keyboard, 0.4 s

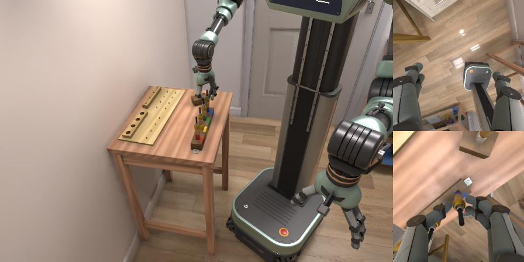R 3 740 1099, 3 100 2, 77 -4 64, 24, tips 0 -21 145, 12 21 146, -12 20 146. L 256 597 375, 0 100 0, -72 0 69, 126, tips 0 75 145, 12 -74 147, -12 -74 147. Base. Camera 850, -4 65 76, 100 6 0

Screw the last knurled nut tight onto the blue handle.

R> d1 q7
